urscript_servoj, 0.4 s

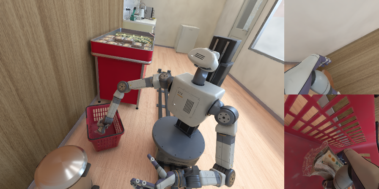R joints 59 48 -124 61 50 -51 96, 429 -553 97, -41 -16 -90, 60 -79 -13, 42, tips 17 13 124, 21 68 125, 4 72 127, -12 84 121, -28 90 109. L joints 12 27 -10 116 59 -29 77, 579 123 576, 30 -94 13, -95 -29 10, 96, tips 15 12 123, 21 -106 124, 4 -106 125, -13 -107 122, -28 -104 102. Torso joints 197. Base. Camera 813 284 1124, -60 -59 -55, -75 64 13
servoj([1.0347, 0.8445, -2.1609, 1.0666, 0.8684, -0.8925, 1.6824]) # right
rq_move(143) # right
set_thumb([0.017, 0.013, 0.124]) # right
set_index([0.021, 0.068, 0.125]) # right
set_middle([0.004, 0.072, 0.127]) # right
set_ring([-0.012, 0.084, 0.121]) # right
set_little([-0.028, 0.090, 0.109]) # right
servoj([0.2058, 0.4738, -0.1787, 2.0246, 1.0309, -0.5087, 1.3419]) # left
rq_move(0) # left
set_thumb([0.015, 0.012, 0.123]) # left
set_index([0.021, -0.106, 0.124]) # left
set_middle([0.004, -0.106, 0.125]) # left
set_ring([-0.013, -0.107, 0.122]) # left
set_little([-0.028, -0.104, 0.102]) # left
set_torso([0.197])
set_base([0.000, 0.000, 0.0000])

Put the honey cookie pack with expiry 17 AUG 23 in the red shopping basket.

servoj([0.9166, 0.7253, -2.1446, 0.8455, 0.9164, -0.8008, 1.6589]) # right
rq_move(183) # right
set_thumb([0.015, 0.026, 0.123]) # right
set_index([0.021, 0.064, 0.124]) # right
set_middle([0.004, 0.064, 0.125]) # right
set_ring([-0.012, 0.082, 0.122]) # right
set_little([-0.028, 0.089, 0.109]) # right
servoj([0.2049, 0.4746, -0.1789, 2.0242, 1.0332, -0.5063, 1.3398]) # left
set_base([0.000, 0.000, -0.0001])
